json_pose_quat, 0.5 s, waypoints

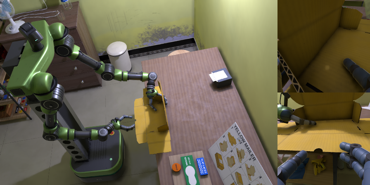R 435 -103 770, 95 20 -24, 20 -98 0, 63, tips 0 -41 146, 12 39 146, -12 39 147. L 658 2 779, 45 -81 -38, -89 -45 -10, 76, tips 0 47 146, 12 -46 147, -12 -46 146. Base. Camera 704 -1132 2339, -10 63 -77, 99 -4 -16
{"right": {"position": [0.435, -0.103, 0.770], "rotation": [0.063, -0.784, -0.080, -0.613], "gripper": 0.063, "thumb": [0.000, -0.041, 0.146], "index": [0.012, 0.039, 0.146], "middle": [-0.012, 0.039, 0.147]}, "left": {"position": [0.658, 0.002, 0.779], "rotation": [0.256, 0.694, -0.458, 0.492], "gripper": 0.076, "thumb": [0.000, 0.047, 0.146], "index": [0.012, -0.046, 0.147], "middle": [-0.012, -0.046, 0.146]}, "base": [0.000, 0.000, 0.000]}

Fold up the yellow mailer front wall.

{"right": {"position": [0.418, -0.094, 0.735], "rotation": [0.064, -0.783, -0.080, -0.613], "gripper": 0.062}, "left": {"position": [0.655, 0.001, 0.766], "rotation": [0.240, 0.697, -0.465, 0.489], "gripper": 0.078, "thumb": [0.000, 0.051, 0.146], "index": [0.012, -0.044, 0.147], "middle": [-0.012, -0.047, 0.146]}}
